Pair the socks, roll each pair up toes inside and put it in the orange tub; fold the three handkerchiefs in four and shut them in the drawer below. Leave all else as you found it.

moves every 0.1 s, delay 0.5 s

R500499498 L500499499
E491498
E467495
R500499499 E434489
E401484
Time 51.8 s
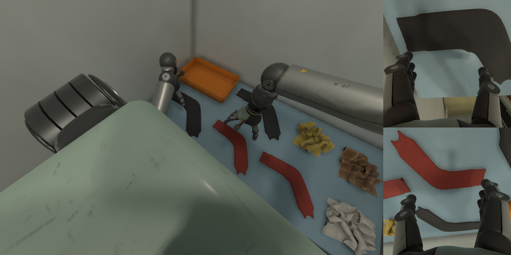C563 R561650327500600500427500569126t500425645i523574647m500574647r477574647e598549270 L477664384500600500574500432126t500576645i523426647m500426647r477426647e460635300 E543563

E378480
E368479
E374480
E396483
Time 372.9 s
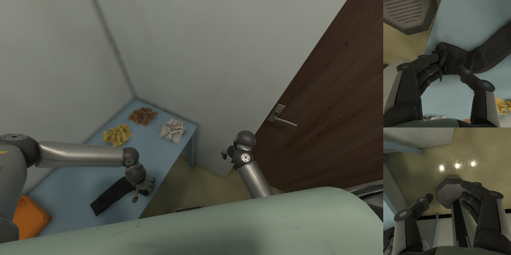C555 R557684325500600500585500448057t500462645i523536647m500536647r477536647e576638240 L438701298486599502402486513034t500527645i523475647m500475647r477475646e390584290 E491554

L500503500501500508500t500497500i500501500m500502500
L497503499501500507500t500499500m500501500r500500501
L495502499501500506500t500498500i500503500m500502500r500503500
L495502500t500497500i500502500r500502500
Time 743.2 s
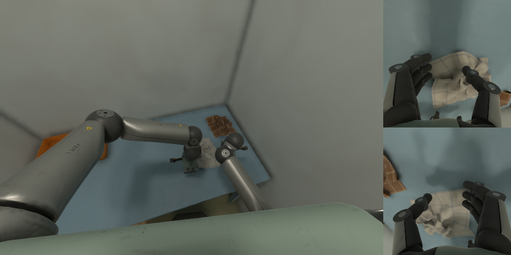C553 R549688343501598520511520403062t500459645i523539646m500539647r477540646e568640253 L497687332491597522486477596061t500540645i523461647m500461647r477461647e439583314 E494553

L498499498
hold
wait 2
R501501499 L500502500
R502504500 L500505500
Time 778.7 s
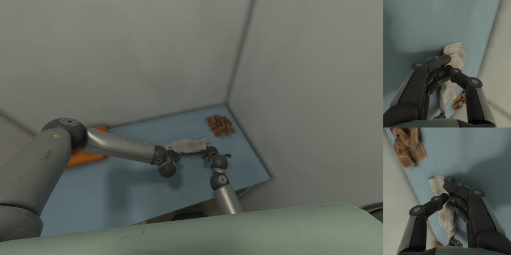C553 R526688348492576565506565424000t500494642i523505644m500511646r477505644e550638224 L473688344493575566492434574000t500504643i523498644m500488648r477499644e413585307 E494553

R503504485 L503504485
R503504487r500499500 L502503487
R502502490t500506498 L502502490
R502501493 L502501492
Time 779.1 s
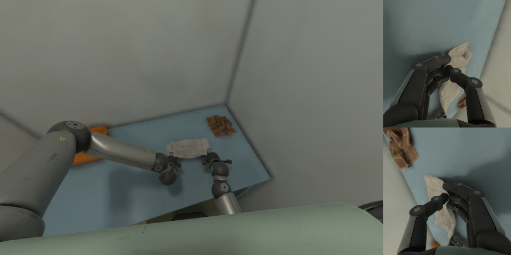C553 R527692342492575565506566425000t500494642i523505644m500511647r477505644e550636218 L473691338493575566493433574000t500504643i523498644m500488648r477499644e414587307 E494553

R501501495 L501500495
Rm500492497
Ri500499500r500499500
hold
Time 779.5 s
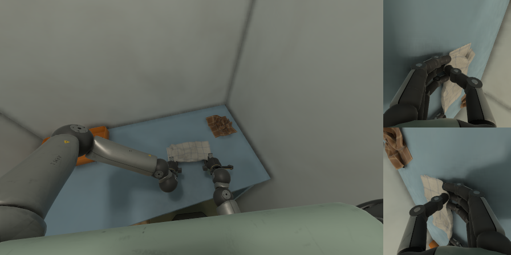C553 R528694336492576565506566425000t500494642i523504644m500511647r477505644e550634212 L474693333493575566493433574000t500504643i523498644m500488648r477499644e415590306 E494553

hold
R500500500498500500500t500503499i500501501m500493498r500501501 L500500501499499500500t500496497i500498501m500510496r500498500
R500500502496500500500t500498501i500504502m500496499r500504502 L500501502497499500500t500501500i500496502m500507498r500496501
R500500502492500499500t500491502i500509502m500501500r500509502e504507516 L500500501493500499500t500509502i500491503m500501499r500491502
R500499501488500498500t500494502i500506501m500499499r500505501 L500499501489500498500t500506502i500495502m500504499r500494502
R501498501486500498500t500491502i500507501m500503500r500506501 L500498500486500498500t500510501i500493501m500500498r500493501
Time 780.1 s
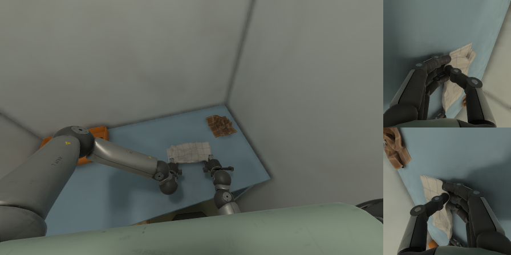C553 R529694334492575565506566425000t500495642i523503644m500511647r477504644e551633210 L475693330493575566493433574000t500504643i523498644m500488648r477499644e415592305 E494553

R500498500484499499500t500497501i500502501m500501500r500502500e490507529 L499498500484500499500t500504501i500498501m500501500r500498501
R500499498484499499500t500495500i500505500m500504500r500505500 L499499499484500499500t500505500i500495500m500496499r500495500
R499499498484500499500t500498500i500501500m500501500r500502500e511509541 L500499498484500499500t500501500i500498500m500498500r500498500
R500501498485500498500t500495500i500504500m500504500r500505500 L501499498485500499500t500504500i500495500m500495500r500495500
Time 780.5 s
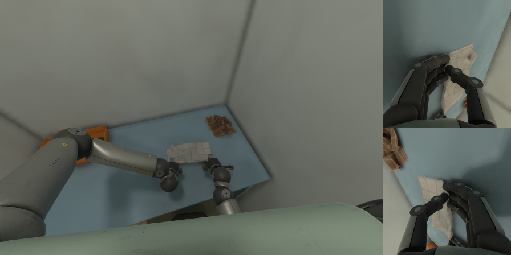C553 R528695335492580560507560421000t500493643i523507646m500511647r477507646e551635214 L475694331493578562492438578000t500506644i523495645m500489648r477495645e413593304 E494553

R501501497486499498500t500498500i500501500m500501500r500501500 L502499497486500498500t500501500i500499500m500498500r500499500
R502500496487499499500t500495500i500505500m500505500r500504500 L501499496487500498500t500504500i500496500m500496500r500496500
R501500495487500499500t500499500i500502500m500502500r500501500 L501499495489500499500t500501500i500499500m500499500r500499500
R500500494489500499500t500496500i500505500m500505500r500504500 L501499494490500499500t500505500i500496500m500496500r500496500
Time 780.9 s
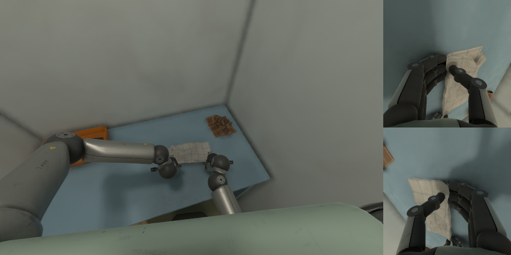C553 R529694335493591540509541409008t500486645i523512647m500512647r477512646e550638225 L475694331495590542490457590006t500513645i523489647m500490647r477489647e409594301 E494553

R501499493491500499500t500499500i500501500m500501500r500502500 L500500493491500499500t500502500i500499500m500499500r500499500
R501499491492500499500t500495500i500504500m500504500r500505500 L501500491492500499500t500505500i500496500m500496500r500496500
R501500488494500500500t500493500i500507500m500507500r500507500 L501500488494500500500t500507500i500493500m500493500r500493500
R502498486496500500500t500492500i500507500m500507500r500507500 L502497486496500500500t500509500i500491500m500491500r500491500
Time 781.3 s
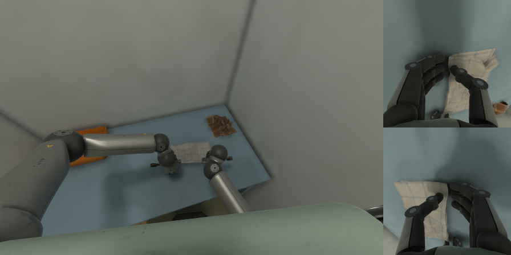C553 R528695333495598520510521403015t500483645i523515646m500515647r477515647e559641242 L475694329498598522490478597012t500515645i523486647m500486646r477486646e410592302 E494553

R501494485497499500500 L502494486
R501487490i500503500m500503500r500503500 L501488490499500500500
R500483495 L501483494i500498500m500498500r500498500
R501487498 L501487498
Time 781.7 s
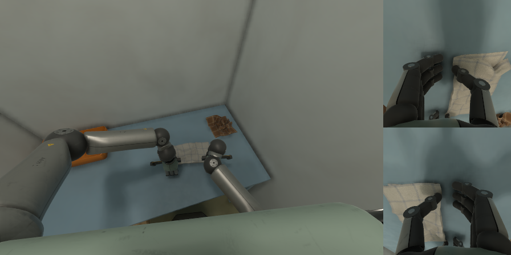C553 R529695330497600506510506401021t500480645i523519646m500519647r477519647e566640251 L475694326499600508489492599018t500519645i523483647m500483646r477483647e411592303 E494553

L500495499
hold
hold
hold
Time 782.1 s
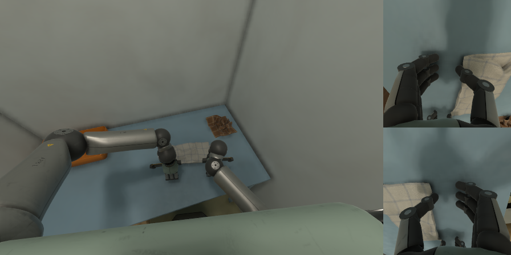C553 R529693325498600501511501401034t500473645i523525647m500525647r477525647e572640252 L476693321499600504489496599033t500526645i523475647m500475646r477475647e410592303 E494553

hold
R500498504t500503500i500497500m500496500r500497500 L499498503500498500500t500497500i500503500m500503500r500503500
R500495508499500500500t500505500i500495500m500495500r500495500 L498496507499496499500t500495500i500505500m500505500r500505500
R500493513497500500500 L497494512498494499500t500495500i500505500
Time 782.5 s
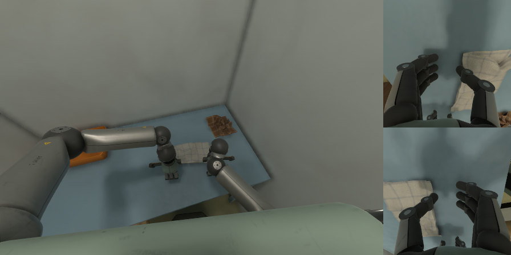C553 R530689324498600501511501401037t500472645i523526647m500526647r477526647e575639253 L476688320499600504489496599036t500528645i523474647m500474646r477474647e410590303 E494553

R500493516497501499500i500499500r500498500 L496493515498493500500t500498500i500501500m500501500r500501500e503488507
R500493519497500499500t500501500i500499500r500499500 L496493517498492500500t500495498i500503499m500502499r500503499e504483510
R501493520496500500500t500502500i500499500m500498500r500499500 L496493518498491499500t500499500i500501500m500499500r500501500e503487507
R500494521496500500500t500501500m500499500 L496494518497490499500t500495499i500503500m500502500r500502500
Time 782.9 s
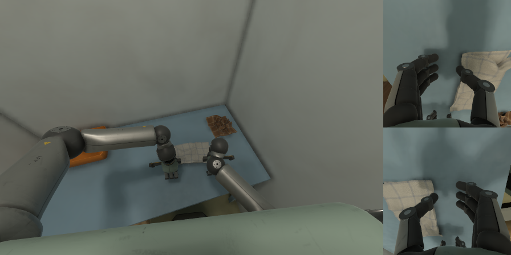C553 R529689326497600501511501401034t500473645i523525647m500525647r477525647e574639254 L476688321499600503487496599034t500527645i523475647m500475646r477475647e410590304 E494553

R499495521497500500500 L496496517497490499500t500492498i500504499m500504499r500504499
R500497522497500499500 L495498517498490499500t500500501i500501500m500500501r500501500
R500499523496500499500 L495499518498490499500t500502501i500499500m500500501
R500500523495500499500 L495499518498489499500
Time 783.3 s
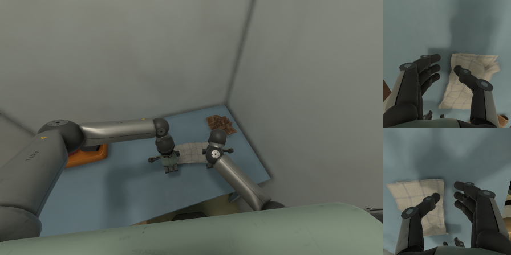C553 R530686332498600497510497401027t500477645i523522647m500522647r477522647e572638261 L474686327500600501478499598027t500523645i523478647m500478646r477478646e411585306 E494553

R500500524495500500500 L495500519499489499500
R501501524496500500500 L495501518499489499500
R500502523496500499500 L495501516499489499500
R500502520496500499500 L496501514499489500500
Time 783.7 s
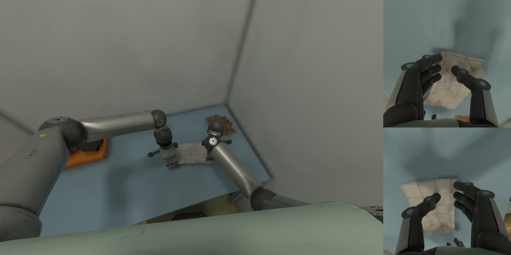C553 R530685343499599490510490401025t500478645i523521646m500521647r477521647e566636271 L472684336502600496462504592020t500518644i523482646m500480646r477481646e412584307 E494553

R500503517496500500500 L497502512499490500500
R500507513497500500500 L498505509499492499500
R499510509 L499507505500495500500
R500509506 L500507502500497500500
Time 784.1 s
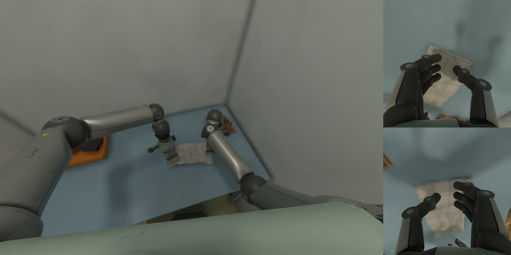C553 R530686353499598482510482402025t500478645i523521646m500521647r477521647e558632282 L470685345504600494447507584023t500521645i523480646m500480647r477481646e414584307 E494553

R500507502500500500500 L500505501500498500500
R500504500 L500503500
hold
L500499499
